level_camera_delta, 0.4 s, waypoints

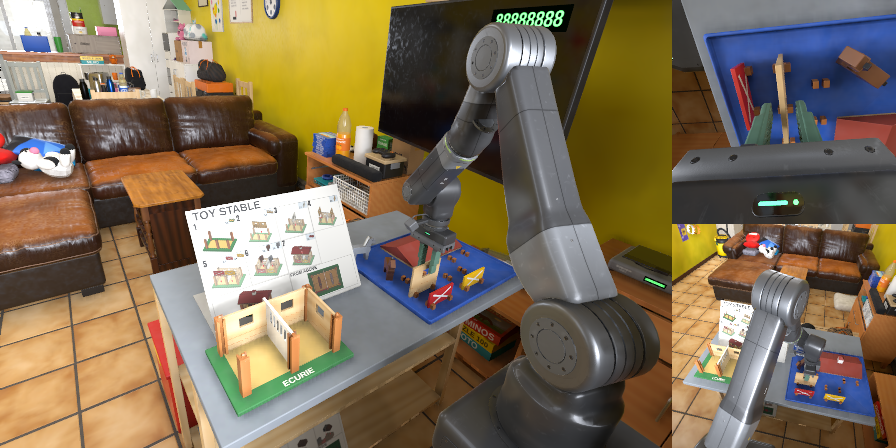R 281 530 853, 0 100 0, -60 0 80, 28. Base. Camera 1383, 3 44 90, 100 -6 0

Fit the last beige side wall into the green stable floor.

R500500500500500500472 B500500500
